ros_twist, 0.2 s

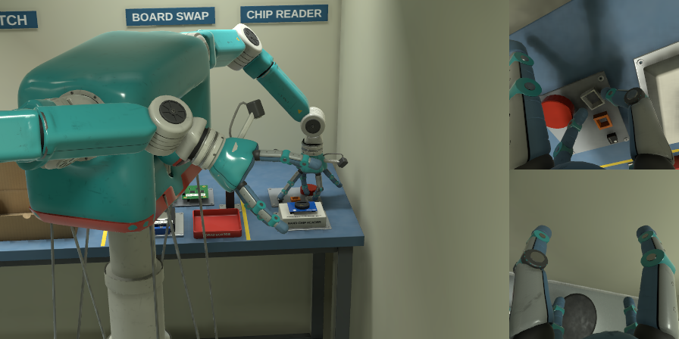R 425 -330 475, 84 22 -50, 6 -94 -32, 126, tips 0 -73 123, 72 0 123, 0 72 123, -72 0 123. L 241 661 25, -1 0 -100, 68 -73 0, 28, tips 0 21 123, 94 0 111, 0 -21 123, -96 0 109. Base. Camera 705 -1465 993, -26 89 -38, 96 28 -1

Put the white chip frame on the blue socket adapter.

right_twist: {linear: {x: 0.000, y: 0.000, z: 0.000}, angular: {x: 0.00, y: 0.00, z: 0.00}}
right_gripper: {position: 0.126}
right_thumb: {thumb_x: 0.000, thumb_y: 0.000, thumb_z: 0.000}
right_index: {index_x: 0.000, index_y: 0.000, index_z: 0.000}
right_middle: {middle_x: 0.000, middle_y: 0.000, middle_z: 0.000}
right_ring: {ring_x: 0.000, ring_y: 0.000, ring_z: 0.000}
left_twist: {linear: {x: -0.004, y: -0.002, z: -0.027}, angular: {x: 0.00, y: 0.00, z: 0.00}}
left_gripper: {position: 0.028}
left_thumb: {thumb_x: 0.000, thumb_y: 0.000, thumb_z: 0.000}
left_index: {index_x: 0.000, index_y: 0.000, index_z: 0.000}
left_middle: {middle_x: 0.000, middle_y: 0.000, middle_z: 0.000}
left_ring: {ring_x: 0.000, ring_y: 0.000, ring_z: 0.000}
cmd_vel: {linear: {x: 0.000, y: 0.000}, angular: {z: 0.00}}
